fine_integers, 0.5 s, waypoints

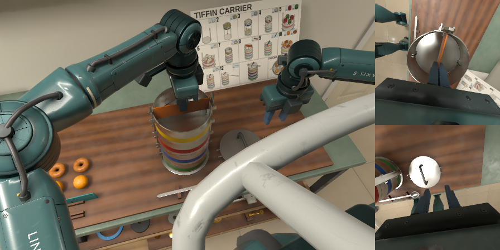R 414 -254 194, 1 0 -100, -11 -99 0, 36. L 490 -14 271, 1 1 -100, 99 -11 1, 1. Base. Camera 129 99 748, 52 -18 -83, -35 -94 -2
41434,-25417,19425,31364,-1713,94,3629,49047,-1383,27093,23453,20897,170,143,0,0,0

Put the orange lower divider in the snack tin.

41455,-25424,19425,31362,-1714,90,3629,49056,-1386,26629,23374,20870,-48,0,-40,-46,-1
